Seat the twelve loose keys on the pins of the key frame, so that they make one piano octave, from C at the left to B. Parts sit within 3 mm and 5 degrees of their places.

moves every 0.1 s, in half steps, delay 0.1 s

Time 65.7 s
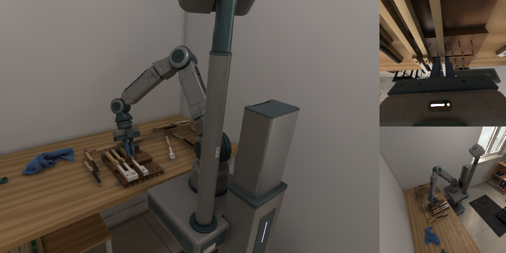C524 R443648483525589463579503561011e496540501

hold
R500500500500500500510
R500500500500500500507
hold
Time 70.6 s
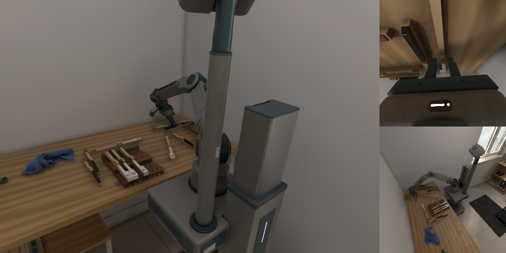C524 R482657606540585533437500578028e514572529

hold
hold
R501500498499500502472
hold
hold
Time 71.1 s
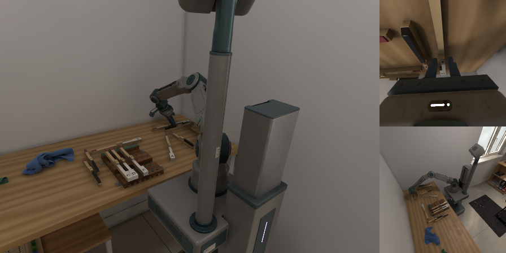C524 R482657606540586532437500578015e514572529

hold
R500496500
R500476500
R500450500
R498426489500502500500e507464486
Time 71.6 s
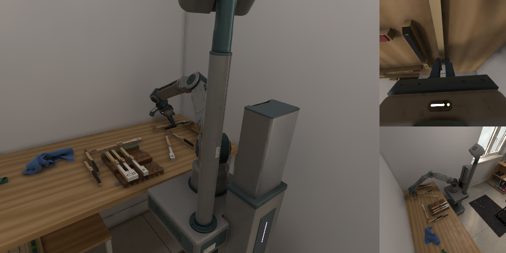C524 R482656606540586532437500578011e515571529

R496418475500506500500e509456480
R490428450500516500500
R487444428498528499500
R484464416499534497500
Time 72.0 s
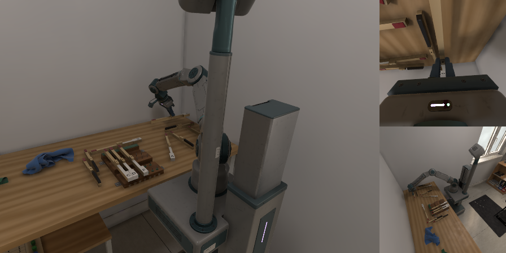C524 R481640601541586530442499581011e516562524

R484476416499536497500
R484488416498538499500
R483494414497538501500e492482487
R485498414500538500500
